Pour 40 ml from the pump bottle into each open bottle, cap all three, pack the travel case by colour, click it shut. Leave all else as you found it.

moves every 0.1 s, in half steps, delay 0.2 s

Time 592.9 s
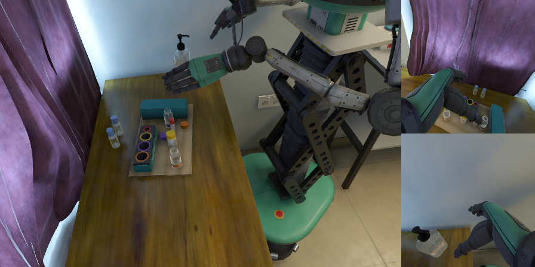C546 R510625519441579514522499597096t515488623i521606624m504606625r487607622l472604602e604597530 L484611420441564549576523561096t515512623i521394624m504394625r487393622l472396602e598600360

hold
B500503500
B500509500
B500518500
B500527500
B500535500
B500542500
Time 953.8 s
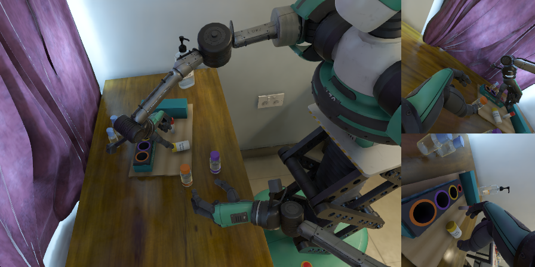C546 R467666409555582514475500597066t515506624i524587625m506587625r490540566l479539559e508595429 L498655352449524583585500553054t515488625i524418626m506419625r490460566l478461559e602622270

hold
hold
hold
hold
hold
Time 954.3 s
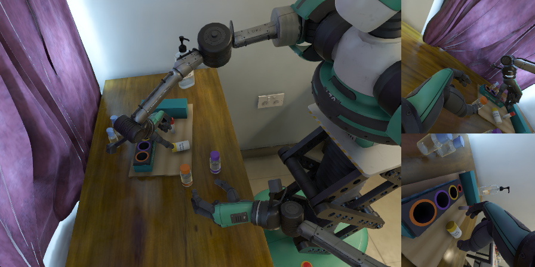C546 R467666409555582514475500597066t515506624i524587625m506587625r490540566l479539559e508595429 L498655352449524583585500553054t515488625i524418626m506419625r490460566l478461559e602622270

hold
hold
hold
hold
hold
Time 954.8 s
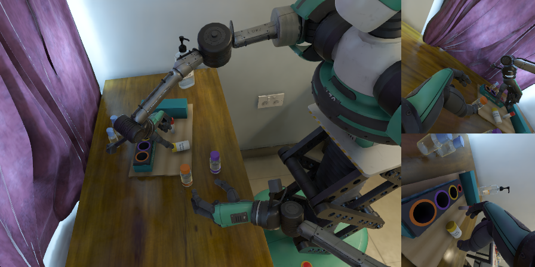C546 R467666409555582514475500597066t515506624i524587625m506587625r490540566l479539559e508595429 L498655352449524583585500553054t515488625i524418626m506419625r490460566l478461559e602622270

hold
hold
hold
hold
hold
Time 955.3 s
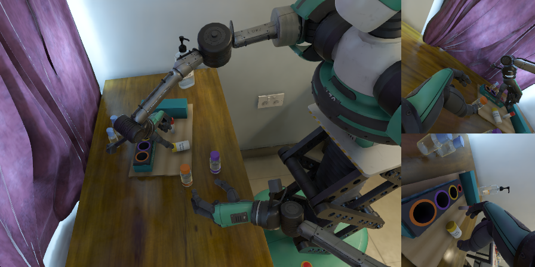C546 R467666409555582514475500597066t515506624i524587625m506587625r490540566l479539559e508595429 L498655352449524583585500553054t515488625i524418626m506419625r490460566l478461559e602622270

hold
hold
hold
hold
hold
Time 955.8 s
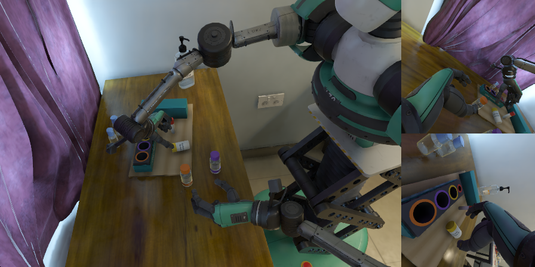C546 R467666409555582514475500597066t515506624i524587625m506587625r490540566l479539559e508595429 L498655352449524583585500553054t515488625i524418626m506419625r490460566l478461559e602622270

hold
hold
hold
hold
hold
